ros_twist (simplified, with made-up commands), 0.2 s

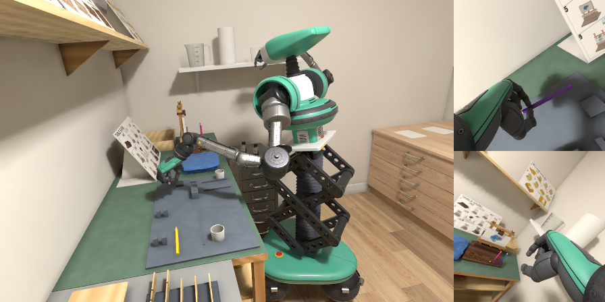R 363 -223 1244, 45 22 -86, 78 37 50, 9, tips 15 29 125, 15 64 126, 7 43 74, -10 40 66, -22 39 60. L 362 580 840, 8 -1 -100, -69 -72 -5, 0, tips 18 -36 106, 19 -54 109, 7 -45 63, -11 -43 56, -21 -40 52. Base. Camera -416 1211 1315, 56 -75 -34, -82 -57 -8

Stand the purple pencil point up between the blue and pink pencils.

right_twist: {linear: {x: 0.000, y: 0.000, z: 0.000}, angular: {x: 0.00, y: 0.00, z: 0.00}}
right_gripper: {position: 0.009}
right_thumb: {thumb_x: 0.000, thumb_y: 0.000, thumb_z: 0.000}
right_index: {index_x: 0.000, index_y: 0.000, index_z: 0.000}
right_middle: {middle_x: 0.000, middle_y: 0.000, middle_z: 0.000}
right_ring: {ring_x: 0.000, ring_y: 0.000, ring_z: 0.000}
right_little: {little_x: 0.000, little_y: 0.000, little_z: 0.000}
left_twist: {linear: {x: 0.155, y: -0.162, z: 0.157}, angular: {x: -0.18, y: -0.28, z: -0.44}}
left_gripper: {position: 0.000}
left_thumb: {thumb_x: 0.000, thumb_y: 0.000, thumb_z: 0.000}
left_index: {index_x: 0.000, index_y: 0.000, index_z: 0.000}
left_middle: {middle_x: 0.000, middle_y: 0.000, middle_z: 0.000}
left_ring: {ring_x: 0.000, ring_y: 0.000, ring_z: 0.000}
left_little: {little_x: 0.000, little_y: 0.000, little_z: 0.000}
cmd_vel: {linear: {x: 0.000, y: 0.000}, angular: {z: 0.00}}
